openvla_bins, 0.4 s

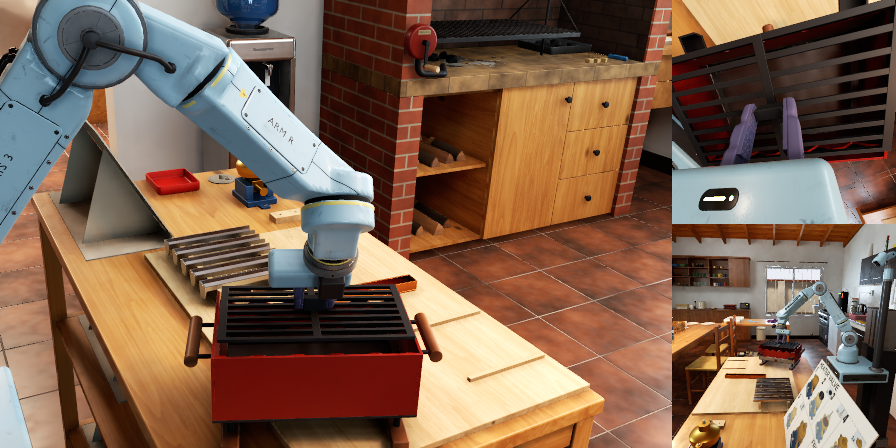R -15 102 998, -9 65 76, 99 0 11, 29. Base. Camera 657, 4 -92 -38

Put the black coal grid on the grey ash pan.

126 160 141 128 127 129 4 128 128 128
